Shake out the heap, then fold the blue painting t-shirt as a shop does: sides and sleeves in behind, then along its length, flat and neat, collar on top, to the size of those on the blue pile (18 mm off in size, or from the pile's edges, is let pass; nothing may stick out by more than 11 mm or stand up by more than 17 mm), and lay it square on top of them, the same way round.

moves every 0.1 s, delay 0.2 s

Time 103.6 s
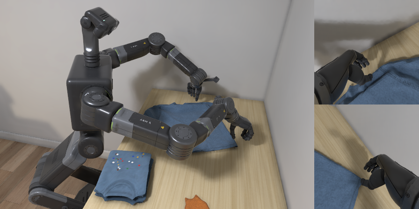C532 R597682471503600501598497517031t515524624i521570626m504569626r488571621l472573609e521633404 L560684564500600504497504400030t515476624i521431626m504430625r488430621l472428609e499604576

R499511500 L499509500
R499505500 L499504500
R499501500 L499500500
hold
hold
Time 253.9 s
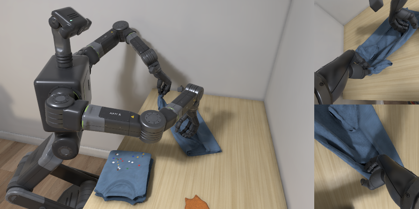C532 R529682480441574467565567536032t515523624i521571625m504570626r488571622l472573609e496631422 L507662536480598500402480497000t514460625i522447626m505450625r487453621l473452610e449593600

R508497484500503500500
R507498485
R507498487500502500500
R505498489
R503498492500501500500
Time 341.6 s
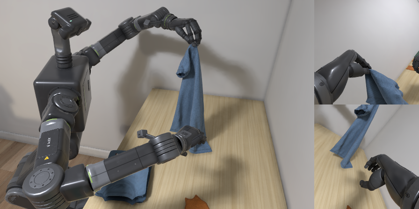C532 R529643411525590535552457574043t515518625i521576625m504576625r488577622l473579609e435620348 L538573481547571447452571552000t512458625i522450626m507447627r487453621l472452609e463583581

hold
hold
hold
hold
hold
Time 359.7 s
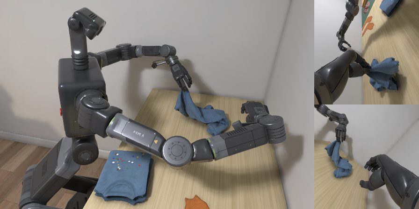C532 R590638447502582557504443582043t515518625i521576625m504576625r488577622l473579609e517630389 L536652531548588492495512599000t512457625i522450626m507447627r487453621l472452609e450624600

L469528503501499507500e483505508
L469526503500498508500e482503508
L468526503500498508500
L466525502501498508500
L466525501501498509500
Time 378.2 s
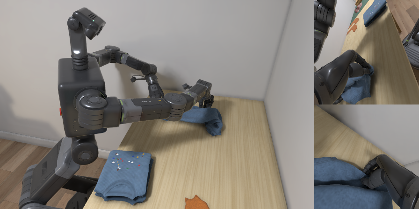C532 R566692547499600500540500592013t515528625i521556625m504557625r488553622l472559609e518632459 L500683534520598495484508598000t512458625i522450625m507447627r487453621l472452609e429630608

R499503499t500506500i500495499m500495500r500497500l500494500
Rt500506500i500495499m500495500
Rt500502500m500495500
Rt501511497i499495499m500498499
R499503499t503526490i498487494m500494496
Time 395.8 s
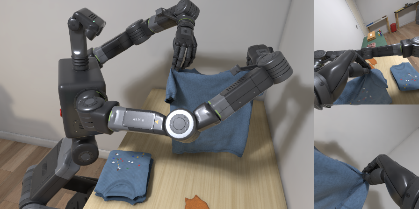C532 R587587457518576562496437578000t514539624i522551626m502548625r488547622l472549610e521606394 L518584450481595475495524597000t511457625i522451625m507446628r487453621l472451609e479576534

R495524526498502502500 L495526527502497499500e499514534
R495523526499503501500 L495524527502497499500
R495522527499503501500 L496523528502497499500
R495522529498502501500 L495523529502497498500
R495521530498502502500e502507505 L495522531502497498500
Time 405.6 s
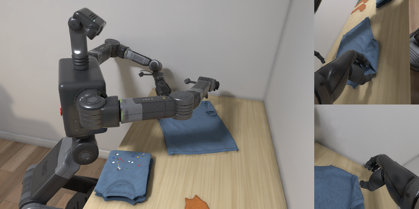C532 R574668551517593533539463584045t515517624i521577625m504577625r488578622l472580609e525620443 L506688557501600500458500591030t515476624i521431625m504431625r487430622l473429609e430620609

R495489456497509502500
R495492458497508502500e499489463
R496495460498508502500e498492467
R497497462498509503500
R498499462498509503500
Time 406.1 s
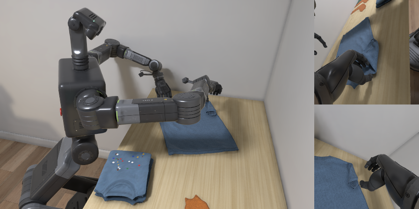C532 R572662528518595527553468579045t515517624i521577625m504577625r488578622l472580609e527610422 L506688557501600500458500591030t515476624i521431625m504431625r487430622l473429609e430620609

R498499462498508503500
R499499462498508502500
R499499462498509502500
R499499462497509502500e493495476
R500499461497508502500e492494476
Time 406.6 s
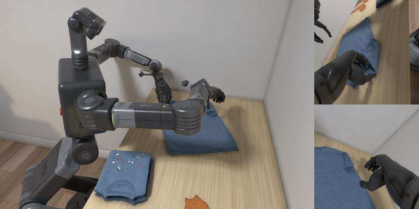C532 R571661507518596521566473570045t515517624i521577625m504577625r488578622l472580609e524609403 L506688557501600500458500591030t515476624i521431625m504431625r487430622l473429609e430620609

R500498462498508502500e491495476
R500499461498509503500
R501499460498509503500
R501500461498508502500
R501499463498508502500
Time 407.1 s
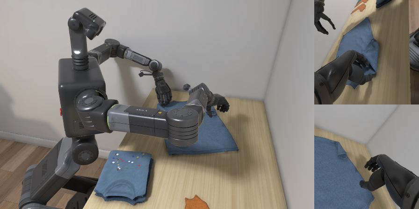C532 R571661490518597515576477560045t515517624i521577625m504577625r488578622l472580609e520608392 L506688557501600500458500591030t515476624i521431625m504431625r487430622l473429609e430620609

R501498467498507502500
R501499474498506502500
R501499481499504501500e493498489
R500499490e496498494
Re498498497
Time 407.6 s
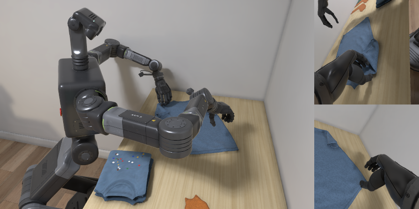C532 R572661472516598509584482550045t515517624i521577625m504577625r488578622l472580609e514608381 L506688557501600500458500591030t515476624i521431625m504431625r487430622l473429609e430620609

hold
hold
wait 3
R499499501
R499500501
hold
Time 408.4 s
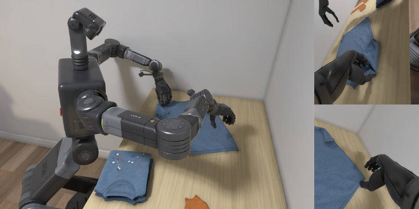C532 R572661469515598509585482549045t515517624i521577625m504577625r488578622l472580609e513608380 L506688557501600500458500591030t515476624i521431625m504431625r487430622l473429609e430620609

hold
hold
L499492499500497500500t500506500i500494500m500494500r500494500l500494500
L499485499500494501500
L500477499500491501500
L500475498500488501500
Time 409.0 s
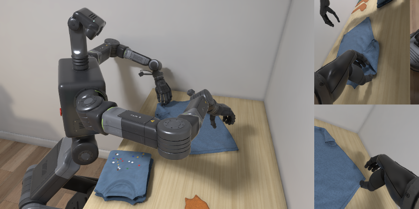C532 R572662470515598509585482549045t515517624i521577625m504577625r488578622l472580609e513608380 L506686557500600500454500589038t515480624i521426625m504426625r487426622l473424609e429619609

L501478499500485499500
L500485499500484499500
L500489499499483499500
L501490498499483499500e494491501
L501492499499483499500
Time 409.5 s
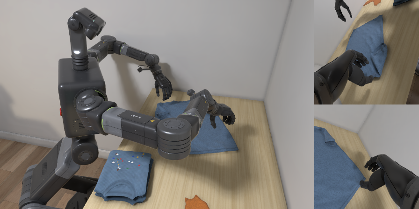C532 R572662470515598509585482549045t515517624i521577625m504577625r488578622l472580609e513608380 L507677556501600500433501575041t515481624i521425625m504425625r487425622l473423609e424615610

L502492499500483499500
L502492499500483499500
L502493498500483499500
L502494498499483499500
L502495498499483499500
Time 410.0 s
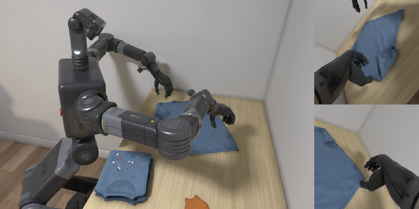C532 R572662470515598509585482549045t515517624i521577625m504577625r488578622l472580609e513608380 L508673556502600500416502554041t515481624i521425625m504425625r487425622l473423609e422612611

L502495499500483499500
L503495499500483499500
L503496498500483499500
L503496498499483499500e508497498
L503497498499483499500
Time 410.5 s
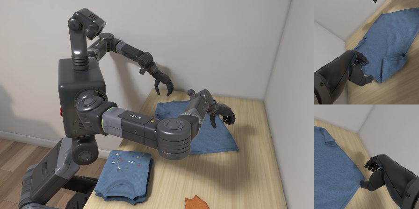C532 R572662470515598509585482549045t515517624i521577625m504577625r488578622l472580609e513608380 L510671556504600500404504526041t515481624i521425625m504425625r487425622l473423609e423612610

L504497499500483498500
L504498498500484498500
L504498498500486499500
L502499498499489500500
L501499499500492500500
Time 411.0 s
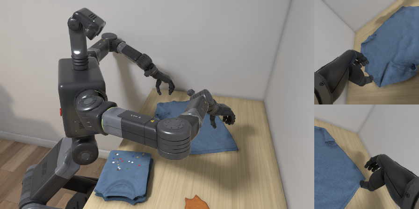C532 R572662470515598509585482549045t515517624i521577625m504577625r488578622l472580609e513608380 L512670555506600500400506496041t515481624i521425625m504425625r487425622l473423609e429612609

L500499500500496499500
hold
L499499500
L499499499500500500500
hold
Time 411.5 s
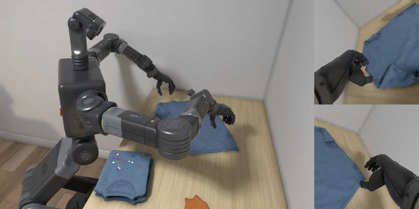C532 R572662470515598509585482549045t515517624i521577625m504577625r488578622l472580609e513608380 L513670555507600500401507488041t515481624i521425625m504425625r487425622l473423609e430612609

hold
B498501495
B493503481
L499498500 B486506462
B480508447
B477510441
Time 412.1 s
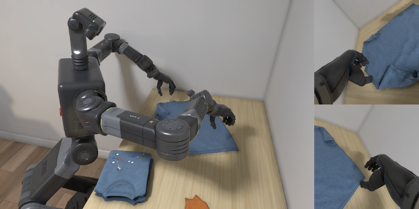C532 R572662467515598509586483547045t515517624i521577625m504577625r488578622l472580609e510608379 L514671553507600500401507490041t515481624i521425625m504425625r487425622l473423609e432612608

B479509445
B483507456
B491504475
hold
hold
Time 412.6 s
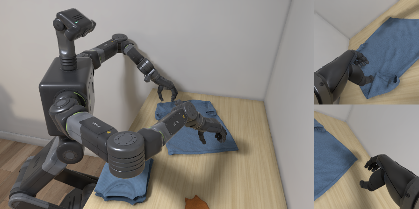C532 R555661440517598506593482531045t515517624i521577625m504577625r488578622l472580609e480608364 L515670535507600499401507508041t515481624i521425625m504425625r487425622l473423609e446612604

hold
hold
hold
hold
hold
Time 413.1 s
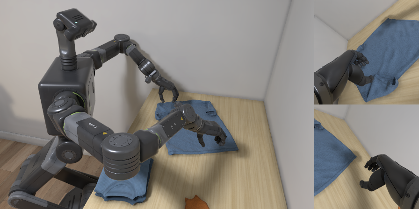C532 R555662438517598506594482529045t515517624i521577625m504577625r488578622l472580609e478608364 L516670534507600499401507510041t515481624i521425625m504425625r487425622l473423609e447612604

R500499500
hold
hold
R494499503 L499500500
R489499506500501500500 L500501501
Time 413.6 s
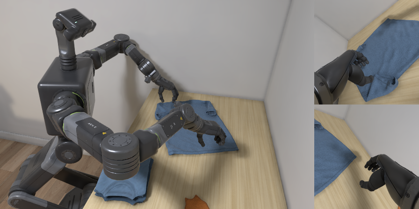C532 R555662438517598506594482529045t515517624i521577625m504577625r488578622l472580609e478608364 L516670534507600499401507510041t515481624i521425625m504425625r487425622l473423609e447612604

R482500511500502501500 L501503501500501500500
R478501514499502502500 L502505501
R474503516499502502500 L502506502500501500500
R472505516499502502500 L502507502500501500500
R472507515500503502500 L501506502
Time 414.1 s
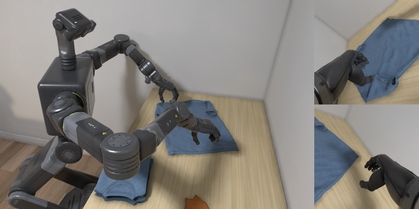C532 R549662442516599505595484528045t515517624i521577625m504577625r488578622l472580609e479608364 L516672534507600499401507511041t515481624i521425625m504425625r487425622l473423609e447613604

R473508514500503502500e506498507 L501507501500501499500
R474509513499503502500e507499507 L500507500
R475509512499502503500e507502507 L500507500500501500500
R476511511500502503500e507504508 L500507500500502500500
R476512510500502502500 L500507500
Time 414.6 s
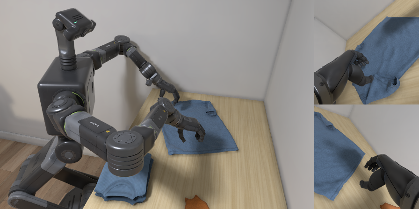C532 R534667450513599503597487523045t515517624i521577625m504577625r488578622l472580609e482609367 L517676535507600499401507512041t515481624i521425625m504425625r487425622l473423609e447615604

R477513509499503502500 L499507500
R478514508499503502500 L499507500
R479517507499503502500 L499507500
R480520505500502502500 L499507500
R482521504500502501500 L499506499
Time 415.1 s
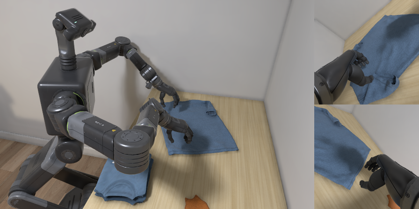C532 R524673454509600502598491519045t515517624i521577625m504577625r488578622l472580609e485611371 L518680535507600499401507514041t515481624i521425625m504425625r487425622l473423609e447616604

R485520502500502501500 L499505499
R489516501e504508505 L499504500
R492512500e502505503 L499503500
R495507500500501500500
hold
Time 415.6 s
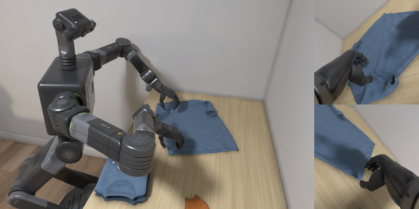C532 R516683456507600501599493515045t515517624i521577625m504577625r488578622l472580609e488617374 L518683535507600499401507514041t515481624i521425625m504425625r487425622l473423609e448618604

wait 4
L499499500
hold
L499499501
hold
L499499500
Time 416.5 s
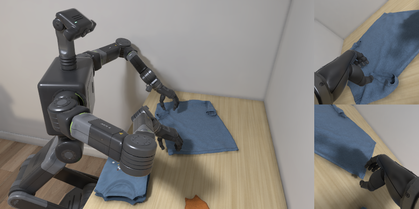C532 R515685456507600501599493514045t515517624i521577625m504577625r488578622l472580609e488618375 L518684535507600499401507514041t515481624i521425625m504425625r487425622l473423609e448619604

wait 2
R499501499 L499501499
R499503499 L499503499
R499505500 L499506499501500500500
R499507500 L500508499
R499508500500499500500 L500510499
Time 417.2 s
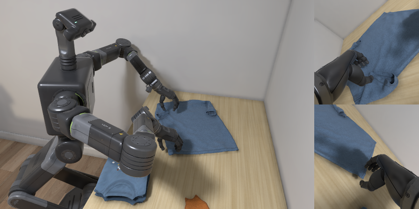C532 R515686456507600501599493514045t515517624i521577625m504577625r488578622l472580609e488618375 L517685535507600499401507514041t515481624i521425625m504425625r487425622l473423609e448619604

R498508499 L499510499
R499506499 L499508499
R499504500 L499505499
R499502500
hold
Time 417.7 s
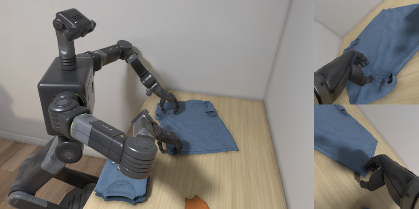C532 R515690456507600501599493515045t515517624i521577625m504577625r488578622l472580609e488621375 L518690535507600499401507514041t515481624i521425625m504425625r487425622l473423609e449622603

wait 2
L498499500t500494500i500505500m500504500r500505500l500504500
L497499500500500501500
L496499500t500494500i500505500m500504500r500505500l500504500
L496499500t500495500i500505500m500504500r500505500l500505500e500496500
L496499501t500496500i500505500m500504500r500505500l500505500
